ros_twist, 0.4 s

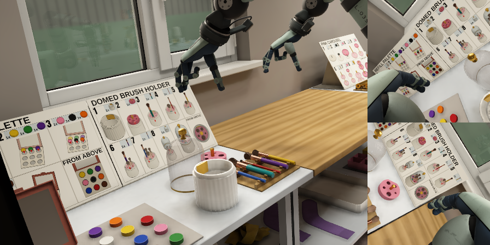R 451 -337 296, 0 0 -100, 100 0 0, 81, tips 13 -11 103, 20 89 104, 5 90 105, -9 34 55. L 537 25 321, 0 0 -100, -100 0 0, 81, tips 13 11 103, 20 -89 104, 5 -89 105, -9 -34 55. Base. Camera 154 719 469, 52 -81 -28, -86 -50 -12

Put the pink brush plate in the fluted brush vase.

right_twist: {linear: {x: 0.001, y: -0.003, z: -0.001}, angular: {x: 0.00, y: 0.00, z: 0.00}}
right_gripper: {position: 0.081}
right_thumb: {thumb_x: 0.000, thumb_y: 0.000, thumb_z: 0.000}
right_index: {index_x: 0.000, index_y: 0.000, index_z: 0.000}
right_middle: {middle_x: 0.000, middle_y: 0.000, middle_z: 0.000}
right_ring: {ring_x: 0.000, ring_y: 0.000, ring_z: 0.000}
left_twist: {linear: {x: -0.001, y: -0.003, z: 0.000}, angular: {x: 0.00, y: 0.01, z: 0.00}}
left_gripper: {position: 0.081}
left_thumb: {thumb_x: 0.000, thumb_y: 0.000, thumb_z: 0.000}
left_index: {index_x: 0.000, index_y: 0.000, index_z: 0.000}
left_middle: {middle_x: 0.000, middle_y: 0.000, middle_z: 0.000}
left_ring: {ring_x: 0.000, ring_y: 0.000, ring_z: 0.000}
cmd_vel: {linear: {x: 0.188, y: -0.172}, angular: {z: 0.093}}
